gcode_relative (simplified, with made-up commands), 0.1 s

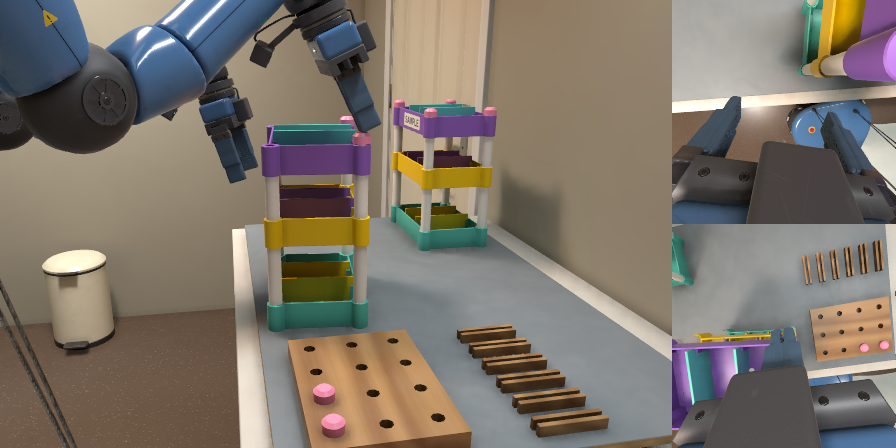R 560 9 309, 42 -5 -91, -15 -99 -1, 2. L 446 297 197, 27 -11 -96, -39 -92 0, 94. Base. Camera 272 -682 394, 32 90 -29, 94 -33 0

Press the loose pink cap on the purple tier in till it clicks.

T1 G91 G1 X0.1 Y-0.3 Z-3.3 A0.0 B0.0 C0.0 S6.2
